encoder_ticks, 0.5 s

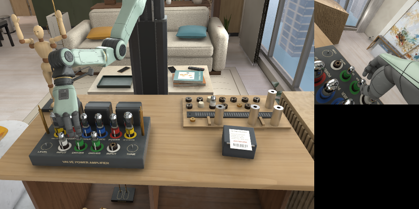R joints 20 47 63 20 -78 -34, 813 -182 153, 1 -1 -100, 97 25 1, 27, tips 19 32 148, 30 78 150, 8 79 149, -14 50 71. Torso joints 640. Base. Camera 1511 185 703, -84 -7 -53, -6 100 -4
2279,2579,2762,2277,1165,1663,27,19,32,148,30,78,150,8,79,149,-14,50,71,640,0,0,2048

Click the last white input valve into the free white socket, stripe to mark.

2279,2578,2761,2277,1167,1662,27,19,33,149,30,80,150,8,79,149,-13,48,79,695,0,0,2048
